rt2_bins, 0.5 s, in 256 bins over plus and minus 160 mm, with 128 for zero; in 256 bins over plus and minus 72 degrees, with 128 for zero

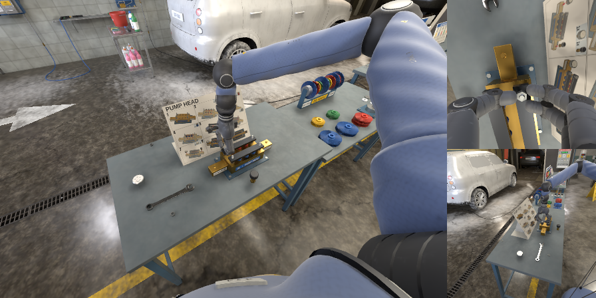R 680 -181 103, 0 0 -100, 100 6 0, 14, tips 0 -19 158, 15 18 160, -15 18 160. Base. Head -15 46. Camera 135 -27 697, 67 -18 -72, -26 -97 0

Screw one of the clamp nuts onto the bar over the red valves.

0 128 126 130 128 128 200 232 128 128 128 128 128 128 128 128 128 128 128 128 128 128
